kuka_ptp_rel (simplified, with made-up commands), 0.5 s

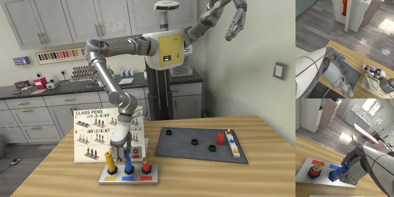R joints 68 82 -100 80 -122 45 -91, 595 -612 115, -1 0 -100, 62 -78 -1, 30, tips 15 28 134, 26 73 136, 7 73 135, -11 44 70. L joints 111 2 -31 32 71 -101 81, 694 -204 586, -43 -54 -73, -79 -17 59, 104, tips 9 10 133, 25 -112 135, 6 -113 135, -11 -113 131. Torso joints 894. Base. Camera 1109 -708 593, -83 38 -40, 46 88 -12

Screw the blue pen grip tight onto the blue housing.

R: PTP_REL {A1 0.21, A2 2.98, A3 -8.07, A4 -4.56, A5 24.80, A6 -25.02, A7 -45.42}
L: PTP_REL {A1 0.14, A2 -0.02, A3 0.00, A4 -0.31, A5 0.05, A6 0.04, A7 -0.17}
